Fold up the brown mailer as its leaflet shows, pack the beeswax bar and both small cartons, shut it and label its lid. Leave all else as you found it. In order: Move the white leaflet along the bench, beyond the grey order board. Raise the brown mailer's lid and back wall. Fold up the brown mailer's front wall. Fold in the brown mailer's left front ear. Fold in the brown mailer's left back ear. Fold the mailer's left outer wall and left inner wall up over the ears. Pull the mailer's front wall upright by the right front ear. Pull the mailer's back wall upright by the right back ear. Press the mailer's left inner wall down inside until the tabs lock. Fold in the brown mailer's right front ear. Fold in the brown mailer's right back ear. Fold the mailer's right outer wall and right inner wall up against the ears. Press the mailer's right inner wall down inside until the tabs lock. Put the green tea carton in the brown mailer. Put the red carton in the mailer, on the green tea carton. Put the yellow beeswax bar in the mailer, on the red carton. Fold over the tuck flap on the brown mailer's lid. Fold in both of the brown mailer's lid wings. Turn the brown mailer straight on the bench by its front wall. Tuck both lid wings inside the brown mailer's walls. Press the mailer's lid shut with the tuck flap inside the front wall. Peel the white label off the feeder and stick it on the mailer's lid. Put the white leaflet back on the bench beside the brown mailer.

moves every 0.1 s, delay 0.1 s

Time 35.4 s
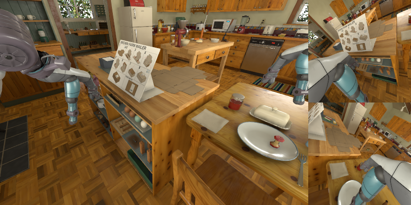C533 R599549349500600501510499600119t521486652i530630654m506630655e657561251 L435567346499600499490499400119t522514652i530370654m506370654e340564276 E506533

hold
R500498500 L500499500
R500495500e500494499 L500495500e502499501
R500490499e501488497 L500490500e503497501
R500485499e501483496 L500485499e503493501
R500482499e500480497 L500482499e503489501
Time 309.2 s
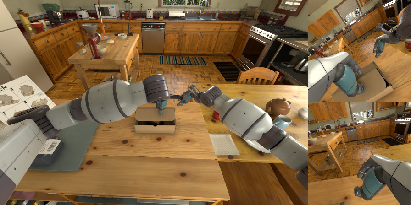C541 R539644419439577517535507594033t521531653i530584655m506585655e622605285 L503621375500600506498506400032t522468653i530416655m506416655e391593326 E509541

R461511506489486493500
R461510504489486494500e468486535 Lm501500500
R475506502493491496500
L500500500
hold
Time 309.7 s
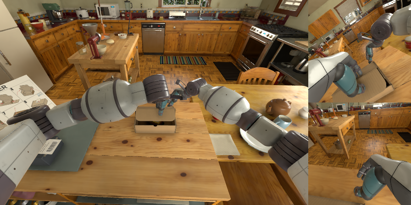C541 R522649421446584489513522597033t522531653i530584655m506585655e608598302 L503621375500600506498506400032t522468653i530416655m506416655e391593326 E509541

hold
hold
Lm500500499
R498501501
hold
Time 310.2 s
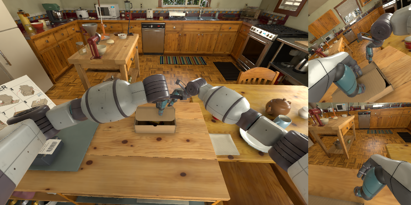C541 R522649421447584489513522597033t521531653i530584655m506585655e608598302 L503621375500600506498506400032t522468653i530416655m506416654e391593326 E509541

Lm499500500
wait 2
Lm500500501
R499501496 L499500500
R498503489500499500500 L498501500501499500500
R498504488 L497504501505499500500
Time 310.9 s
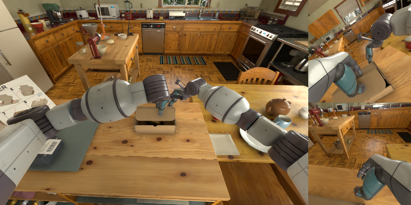C541 R521649420447584489513522597033t522531653i530584655m506585655e608598302 L503621375500600506498506400032t522468653i530416655m505415655e391593326 E509541

R500503493500499500500 L498507501510499500500
L499511502515499500500m500501500
L499514504517500500500e493508492
L499517503518500500500e493510491
Rt499499501 L500517501518500500500e494513489
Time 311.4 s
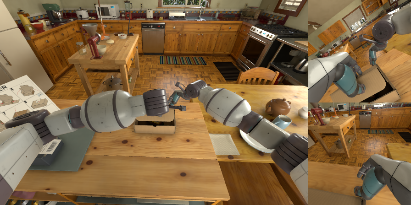C541 R521650417447584488512522597032t522532653i530584655m506585655e609600300 L502625376500597524500524403033t522469653i530416655m505416655e388596323 E509541

L500514499514500500500t499499500e496512490
L500508500e498506495
L500504501t500498500e499502498
R500501500 L500502502501500500500e500501499
Lt500497499m501500499e499500500
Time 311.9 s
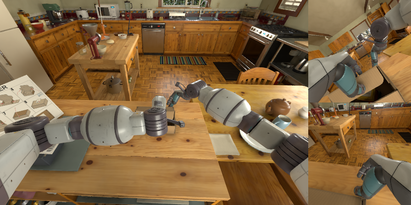C541 R521650417447584488512522597032t521532654i530584655m506585655e609600301 L502629377500591542499542409034t521470653i530416655m505416655e387600320 E509541

Rt500499500
R500500500
L499506498503500500500t500497500
Rt500498500 L498515492508501500500i500503499
L498520488507501500500t501494499i500505499m500501500
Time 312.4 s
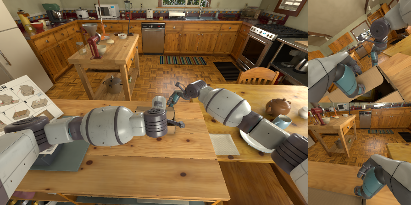C541 R521650417447584488512522597032t521532654i530584655m506585655e609600300 L502630376500590544499544410034t521469653i530415655m506415654e387600319 E509541

L499519489502501499500
Rt500498499 L499514491495500500500m499502500e498502497
L500512492488500500500t500496499m499503499e500497502
Rt500500499 L500512493486500500500
Rt500501500 L500517493487500500500i500502500
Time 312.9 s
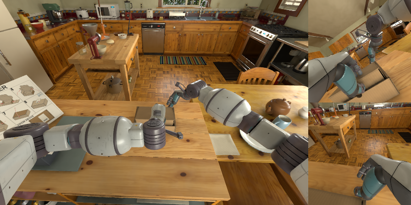C541 R521650417447584488512522597033t521531653i530584655m506585655e610600300 L502637372500589545498545411032t522468653i530417655m506413655e385604316 E509541

L500518495492500500500m500502500
L500513498m500501500
L500509499i500503499
Lt500501500
L500503500i500502499
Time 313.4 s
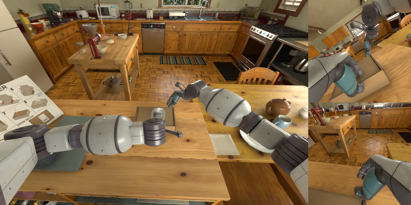C541 R521650417447584488512522597032t521532653i530584655m506585655e610600300 L502644368501595532498532405028t521465652i530417655m505415654e385606315 E509541

Lt500502501i500501500
Lt500500501
Lt500498500
Lt500502500i500498500
R500490501t500502501i500497500m500496500 L500495500t500498500i500503500m500503500
R500472501t500501500i500497499m500498499 L500481500t500497500i500505500m500504500e500490507
R500456501t501509498i500493498m500496498 L500467501m500504500e501484510
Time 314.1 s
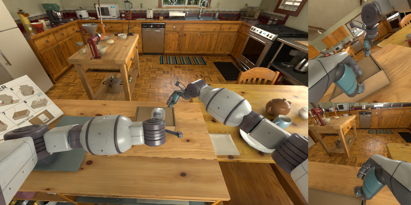C541 R521648417447584488512522597030t522532653i530583655m506583655e610599300 L502643368501595531498531405028t521466653i530418655m505417654e385605315 E509541

R500452500t501516496i500489497m500494498 L499462500m500504500e501483510
R495460496501498500500t500499501i500502501m499501501 L493466502499502501500t501492498i500506498
R486468491504496502500t500500501i500501501m500500501 L483471509498505501500t500501500i500501500m500500501
R476478486507493504500t499492502i500506502m500502501 L470477515497509501500t499500500i500501500m501500500
R467486480509490505500e505507493 L458481521496512500500t500494499i500504499m501503499e447464479
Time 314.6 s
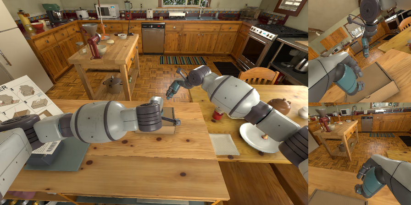C541 R517627415446583490508517598021t522538653i530579654m506581654e613592302 L497626371501595530493530405018t522460652i530424654m505421654e382597318 E509541

R461492476511488505500e503511492 L450483524495514500500t500503501i500499501m500501500e441459472
R459494474512487506500e500514491 L448484525495514500500t500497500i500501500m500502500e445459468
R460494475512487506500 L448485525495514500500t500504501i500496501m500499501e452461467
R461493475512488506500 L449484526495515500500
R460495475511488506500 L449485527495515500500
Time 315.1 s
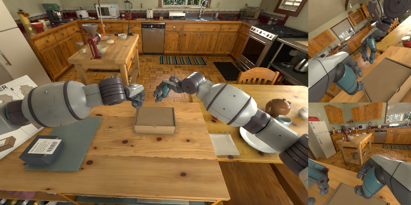C541 R497622402440580495486496599025t521535653i530581655m506581654e614597298 L472618382505598520469521407017t522460653i530424654m506422654e356577305 E509541

R460495475511487507500 L449484527496515500500
R460494476512487507500 L448484526496514500500
R461495476512488506500 L448484526495514500500
R460495475512488506500e491509500 L449484527495514500500
R460494475512487507500e490507502 L449485527495514500500
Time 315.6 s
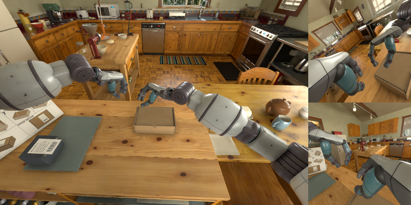C541 R476619389433575497466473590025t521535653i530581655m506581654e610605296 L446610395508599510446513417019t522462653i530422655m506422655e342563292 E509541

R460495476512487506500e488507504 L452486525496514500500
R460496476511487506500 L455488523496513501500
R459496475512487506500 L465490518497510501500
R459499475512487507500 L477493512498507500500
R458502474512487507500 L488497506
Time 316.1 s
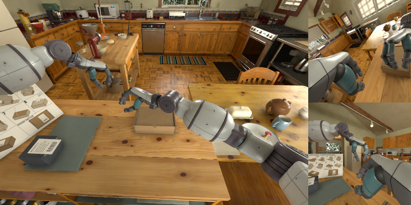C541 R455616376427568497451450572025t521535653i530581655m506581654e604608298 L424603406509600501429507430019t522462653i530422655m506422655e341560291 E509541

R457502474512487507500 L496498502499501501500
R456503473513487506500 Le500495501
R456505473513487506500 L500501500
R456504473513486506500
R456504473513486506500
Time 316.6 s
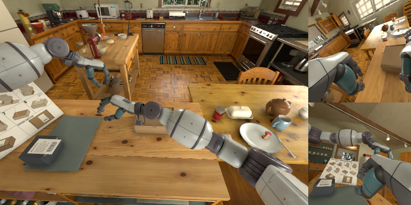C541 R431617361421560493443431545025t521535653i530581655m506581654e588618299 L422603407509600500427506432019t522462653i530422655m506422655e342559293 E509541

R455503473513486507500
R456503474513487507500
R456503474513487506500e448518491
R456503474513487506500e450510495
R456503474513487506500e454502501
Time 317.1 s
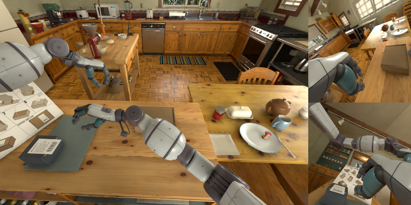C541 R408618347417553486445417512025t521535653i530581655m506581654e559636291 L422603407508600500427506432019t522462653i530422655m506422655e342559293 E509541

R456504474513487506500e462492511
R465502480511489504500e475487515
R483502490e488492510
R497501498e498497503
Re501499501
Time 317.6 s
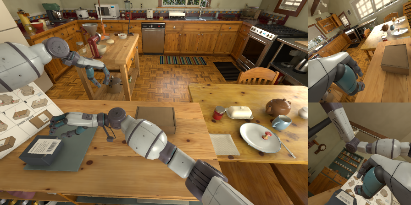C541 R392619337415550481451413489025t521535653i530581655m506581654e543633294 L422603407509600500427506432019t522462653i530422655m506422655e342559293 E509541

hold
hold
hold
L499501500
hold
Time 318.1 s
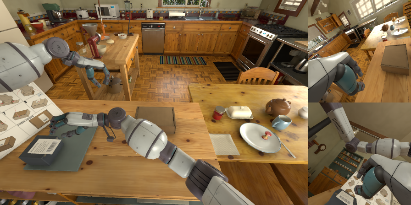C541 R392619337416550481451413490025t521535653i530581655m506581654e543633295 L422603407508600500427506432019t522462653i530422655m506422655e342559293 E509541

hold
L500500500
hold
R499503500
R497516499e500499501
R494531498500499500500e500498503
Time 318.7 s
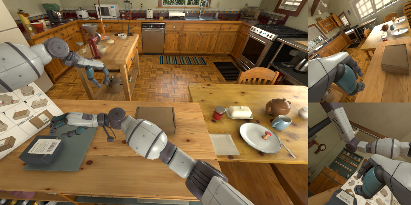C541 R392620337416550481451413490025t521535653i530581655m506581654e543633294 L421603407508600500427506432019t522462653i530422655m506422655e342559293 E509541

R492540498e498497503
R490538497e494497503
R485528497e490494505
R480519495e485492507
R479509495e485491509
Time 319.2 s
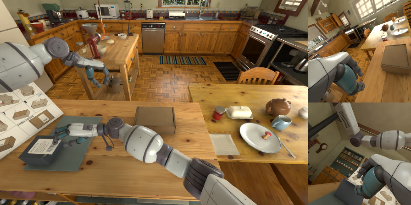C541 R386638336415549480452413489025t521535653i530581655m506581654e540632296 L421603407508600500427506432019t522462653i530422655m506422655e342559293 E509541

R480503495e487490509
R483500496e488493506
R485499497e488496502
R491499498
R497500499
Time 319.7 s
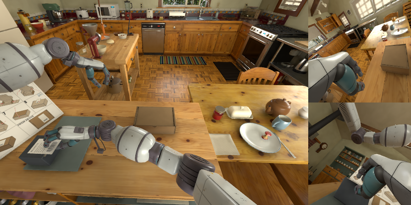C541 R377639334416550480452413489025t521535653i530581655m506581654e533628299 L421603407508600500427506432019t522462653i530422655m506422655e342559293 E509541

hold
hold
hold
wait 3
R501499500
hold
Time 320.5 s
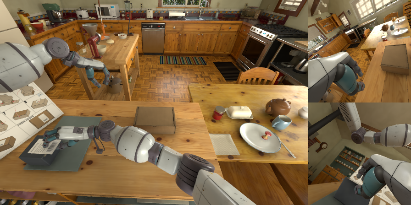C541 R376639333416550480451413489025t521535653i530581655m506581654e532628299 L421603407508600500427506432019t522462653i530422655m506422655e342559293 E509541

R500500500
hold
Rt500504500i500496500m500497500
R501501500t500505500i500494500m500496500
R502502500t500505500i500494500m500495500
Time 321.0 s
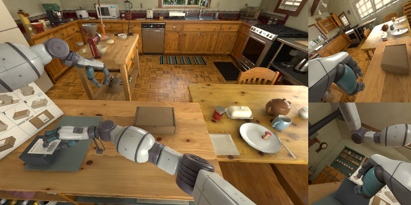C541 R377639333416550480451413489024t521536653i530580655m506580654e532628299 L421603407508600500427506432019t522462653i530422655m506422655e342559293 E509541

R502502500t500504500i500494500m500495500
R502502501t500504500i500494500m500495500
R502502501t500504500i500494499m500495500
R502502500t500504500i500493499m500495500
R502502500t500504500i500494500m500495500
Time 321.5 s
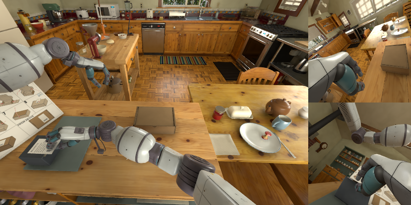C541 R378640334416550480451413489008t522543653i530570655m506572654e533629298 L421603407508600500427506432019t522462653i530422655m506422655e342559293 E509541

Rt500504500m500495500
Rt500499500i500501500m500495500
R500501500t500504498i500496498m500500499
Rt501509497i500493497m500499498
Rt501513496i499491497m500498498
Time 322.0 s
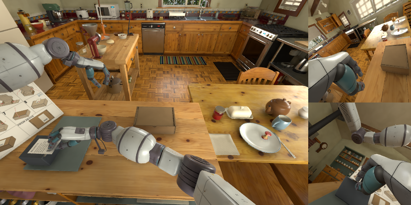C541 R378640334416550480452413489003t522544653i530567655m506568655e533629298 L421603407508600500427506432019t522462653i530422655m506422655e342559293 E509541

Rt501510497i499491497
Ri499490496
Rm500497498
hold
Rm500497499
hold
R500497501
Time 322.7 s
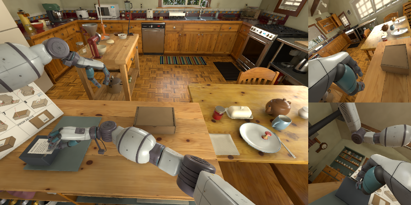C541 R378640334415549480452413489000t522548652i529567655m506567653e533629298 L421603407508600500427506432019t522462653i530422655m506422655e342559293 E509541

R500490501
R500480501e506491510
R501472501e508487513
R503465501e510485515
R505460501e512483516
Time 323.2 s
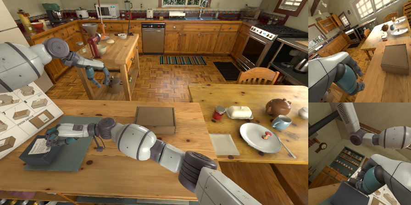C541 R378633334416550480451413489000t522549652i529564654m506566654e536626301 L421603407509600500427506432019t522462653i530422655m506422655e342559292 E509541

R509457502e516482518
R514456504500501500500e521480518
R522464506500504500500e531486512
R533475509500510500500e541498501
R544488511499515500500
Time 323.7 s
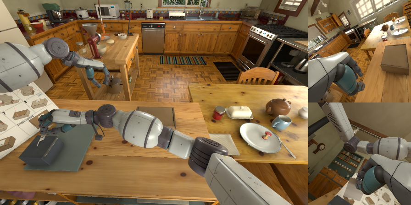C541 R384612335416551482450414490000t522549652i529564654m506567654e546616310 L421603406509600500427506432019t522462653i530422655m506422655e342559292 E509541

R550495513499518499500
R552499514499519499500
R551501514499519499500
R550501514499519499500
R550500514499520499500e554470499
